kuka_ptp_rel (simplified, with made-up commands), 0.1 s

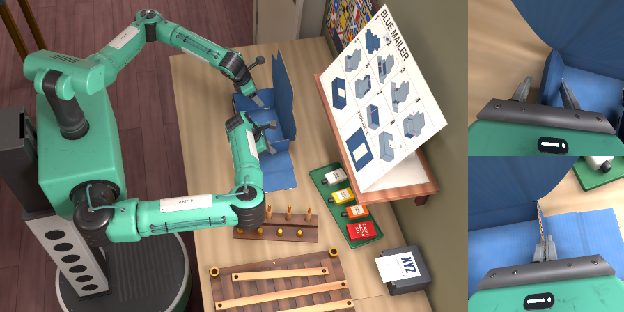R joints 92 11 -106 94 -126 75 -84, 654 42 886, 58 -2 -82, -5 -100 0, 2. L joints 74 54 -79 105 61 -71 55, 665 278 901, 46 -6 -88, 1 -100 7, 60. Torso joints 588. Base. Camera 291 -954 2373, 12 55 -82, 97 -23 -1

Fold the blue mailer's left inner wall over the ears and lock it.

R: GRIP(0.3)
L: PTP_REL {A1 0.00, A2 -0.19, A3 -0.38, A4 0.07, A5 -1.20, A6 -0.56, A7 0.30}
L: GRIP(60.4)
